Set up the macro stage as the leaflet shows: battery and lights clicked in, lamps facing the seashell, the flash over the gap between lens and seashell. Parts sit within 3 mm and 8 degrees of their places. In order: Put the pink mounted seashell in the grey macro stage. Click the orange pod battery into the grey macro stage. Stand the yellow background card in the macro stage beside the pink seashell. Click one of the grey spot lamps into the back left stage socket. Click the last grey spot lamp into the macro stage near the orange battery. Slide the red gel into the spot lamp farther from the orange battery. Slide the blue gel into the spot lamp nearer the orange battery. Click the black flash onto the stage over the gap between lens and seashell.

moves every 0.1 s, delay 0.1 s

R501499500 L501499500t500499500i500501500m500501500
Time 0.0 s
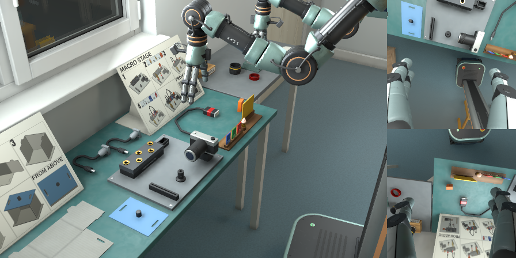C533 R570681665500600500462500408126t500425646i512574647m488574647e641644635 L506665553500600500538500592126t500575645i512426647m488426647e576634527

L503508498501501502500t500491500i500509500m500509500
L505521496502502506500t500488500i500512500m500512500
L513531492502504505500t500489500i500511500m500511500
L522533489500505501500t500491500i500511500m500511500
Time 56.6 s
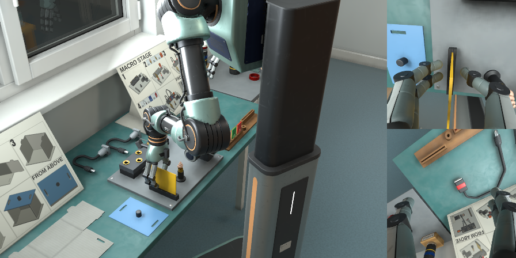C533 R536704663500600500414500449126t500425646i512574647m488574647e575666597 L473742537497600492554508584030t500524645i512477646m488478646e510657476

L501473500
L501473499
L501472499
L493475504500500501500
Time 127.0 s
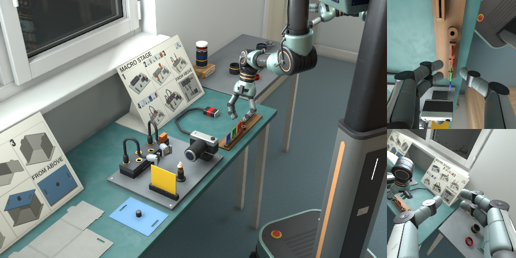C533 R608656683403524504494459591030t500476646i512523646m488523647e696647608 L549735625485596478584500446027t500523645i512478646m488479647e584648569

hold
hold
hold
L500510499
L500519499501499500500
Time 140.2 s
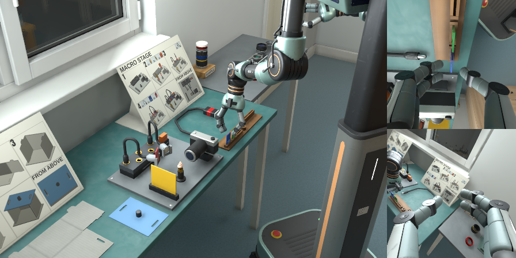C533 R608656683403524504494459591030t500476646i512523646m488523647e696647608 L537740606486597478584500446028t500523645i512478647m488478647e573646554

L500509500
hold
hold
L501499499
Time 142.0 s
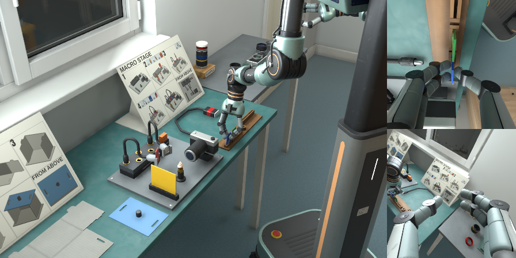C533 R608656683403524504494459591030t500476646i512523646m488523647e696647608 L537745606486597478584500446002t500512646i512492647m488493647e573647557

L500495499t500490495i500507497m500508496
L500488499t500481489i500514492m500516491
L501484499t500474484i500519489m500521488
L501483499t500476485
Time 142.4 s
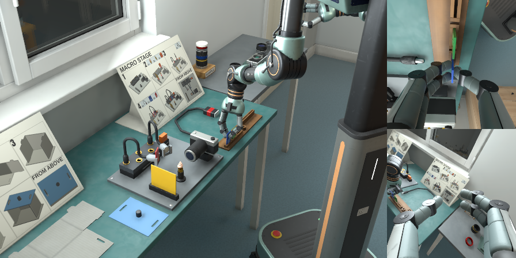C533 R608656683403524504494459591030t500476646i512523646m488523647e696647608 L537742606486597478584500446000t500509645i512494647m488495647e573646555

L500486499t500476486i500519490
L500493499m500521489
hold
hold
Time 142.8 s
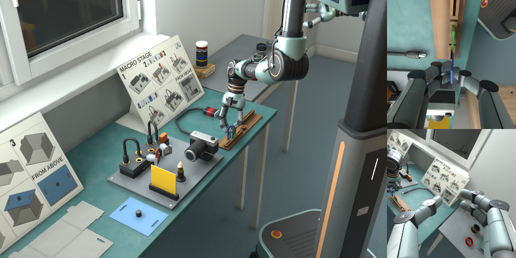C533 R608656683403524504494459591030t500476646i512523646m488523647e696647608 L537737606486597478584500446000t500508645i512494646m488495647e573646553

hold
L492486494502501503500
L483472488505502507500
L477464484509504509500
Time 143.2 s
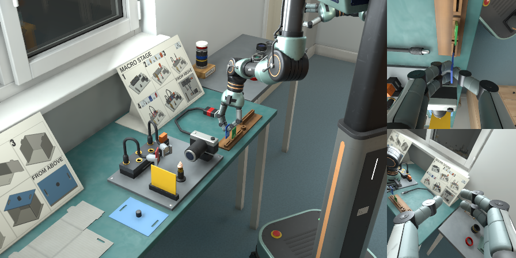C533 R608656683403524504494459591030t500476646i512523646m488523647e696647608 L535733604483597480583503445000t500508645i512494646m488495647e573645550

L473462481511506510500
L470467478512507511500
L467474475511507511500
L465481472509508510500
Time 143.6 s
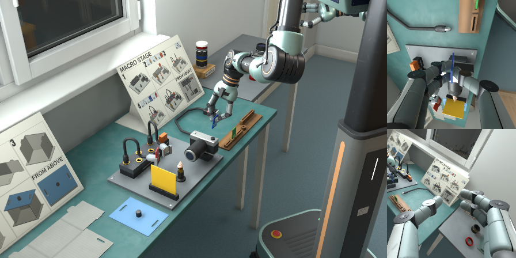C533 R608656683403524504494459591030t500476646i512523646m488523647e696647608 L522718596467594498576525440000t500508645i512494646m488495647e564635530

L464487469508508509500
L464493467506508508500
L462496466505509507500
L462501468504508506500
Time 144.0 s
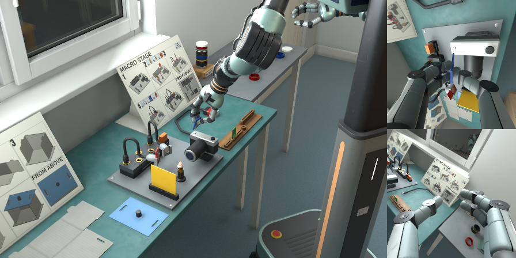C533 R608656683403524504494459591030t500476646i512523646m488523647e696647608 L505714583456589513564541435000t500508645i512494646m488495647e544615515

L461504468503508505500
L461505469502508504500
L463506471500508503500
L474511480499506503500
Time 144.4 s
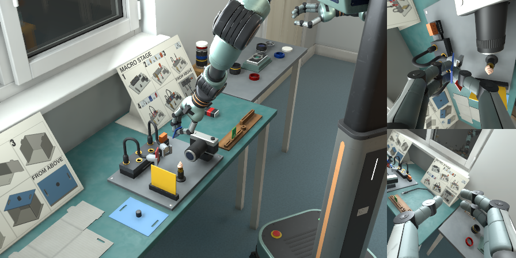C533 R608656683403524504494459591030t500476646i512523646m488523647e696647608 L488715570453586522553547430000t500508645i512494646m488495647e530601514

L487515489499504502500
L497510496
hold
hold
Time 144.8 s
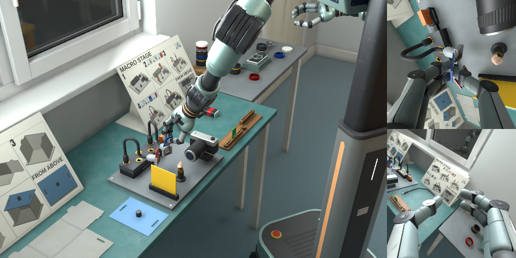C533 R608656683403524504494459591030t500476646i512523646m488523647e696647608 L482720566453585524548548426000t500508645i512494646m488495647e532604515

hold
hold
hold
hold
L502499501
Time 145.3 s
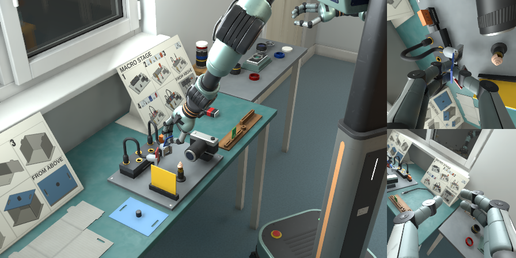C533 R608656683403524504494459591030t500476646i512523646m488523647e696647608 L482720566453585523548547426000t500508645i512494646m488495647e532604515

hold
hold
hold
L501501500500500501500
L501504499
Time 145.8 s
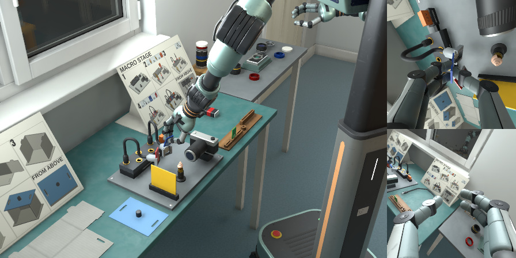C533 R608656683403524504494459591030t500476646i512523646m488523647e696647608 L483720566453585523549547427000t500508645i512494646m488495647e532604515

L501504499501500501500
hold
L502500500t500477487i500520489m500521488
L502499499499500500500
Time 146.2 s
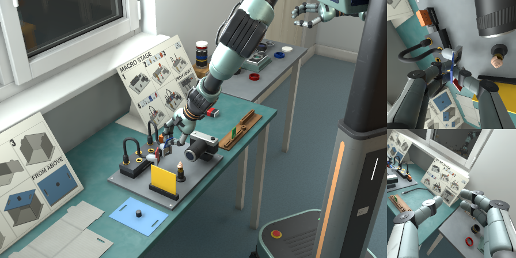C533 R608656683403524504494459591030t500476646i512523646m488523647e696647608 L483722566452584524548549427000t500508645i512494646m488495647e534606515

L501499499497500499500
L500498501495500496500
L498498503491500493500
L496498505488500491500
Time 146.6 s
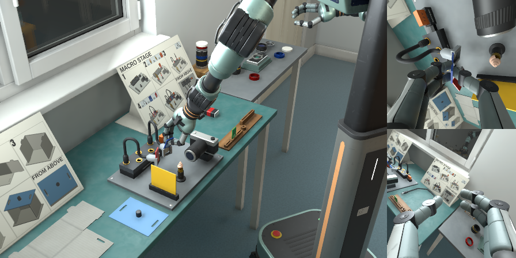C533 R608656683403524504494459591030t500476646i512523646m488523647e696647608 L483722566454586521549545425000t500508645i512494646m488495647e533606515

L495498507485500489500
L495498508483500488500
L496500507485500489500
L498501506489500491500
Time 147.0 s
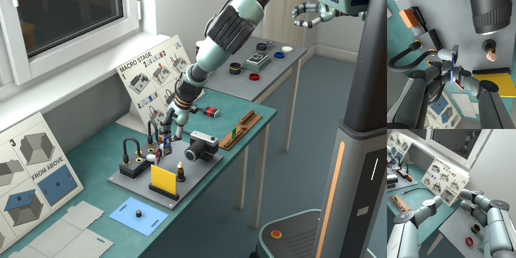C533 R608656683403524504494459591030t500476646i512523646m488523647e696647608 L481722568467594502554520418000t500508645i512494646m488495647e527607522

L500501503494500495500
hold
L501499500
hold
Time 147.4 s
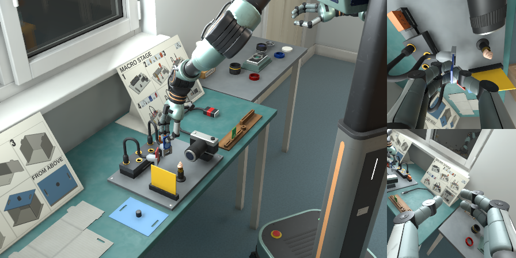C533 R607656683403525504494459591030t500476646i512523646m488523647e696647608 L480723569475597492555507417000t500508645i512494646m488495647e526612526

hold
L501502500
L501507500
L501511500
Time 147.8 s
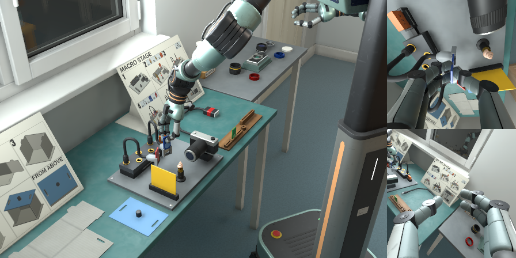C533 R608656683403524504494459591030t500476646i512523646m488523647e696647608 L480723570475596492555507417000t500508645i512494646m488495647e527612526

L501512500
L501508500
hold
hold
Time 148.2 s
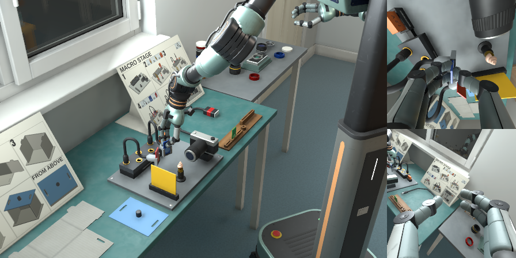C533 R608656683403524504494459591030t500476646i512523646m488523647e696647608 L480728570475596492555507417000t500508645i512494646m488495647e530618528

Lt500479489i500519490
Lt500489495i500509496m500510495
Lt500501500i500500501m500500501
Lt500501500i500498500m500498500
Lt500502500i500497500m500497500
